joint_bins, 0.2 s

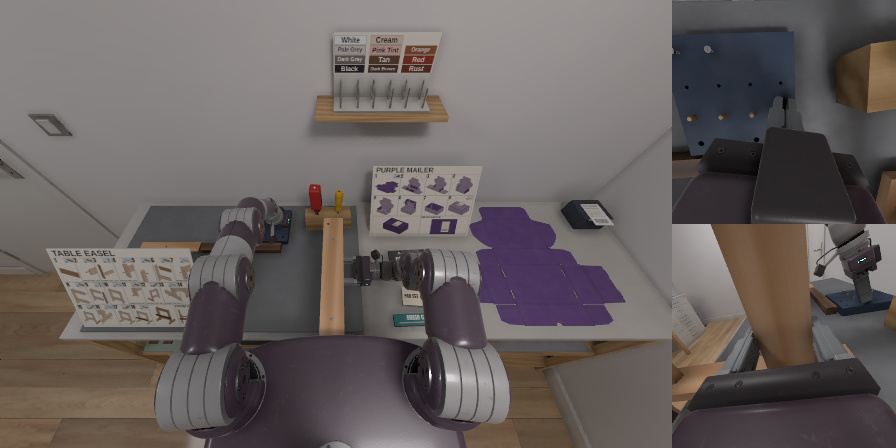R joints 7 85 54 21 -95 -92 -161, 428 -9 104, 3 100 -1, 100 -3 1, 70. L joints 4 87 9 42 17 22 -32, 667 202 55, 37 -8 -93, -24 -97 -1, 6. Torso joints 855. Base. Head -1 53. Camera 19 -2 922, 60 -1 -80, -2 -100 0

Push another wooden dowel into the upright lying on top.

128 128 128 128 128 128 128 163 128 119 131 135 129 127 127 0 128 128 128 128 128 128
